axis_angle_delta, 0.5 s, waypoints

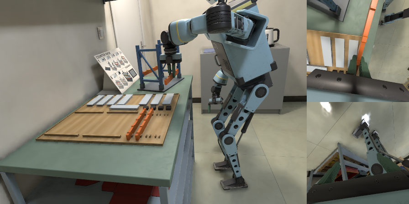R 27 -332 453, 17 53 -83, -76 60 23, 110. L 438 275 987, 0 1 -100, -94 33 0, 10. Base. Camera 510 1402 1271, 4 -93 -36, -99 0 -10

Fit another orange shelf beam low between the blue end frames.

right position: 0.0 0.0 0.0; rotation: 0.29 -0.79 0.55 0.2
left position: -4.0 -19.4 1.4; rotation: -0.01 0.03 -1.00 3.9; gripper: 0.0
base: 0.0 0.0 0.0
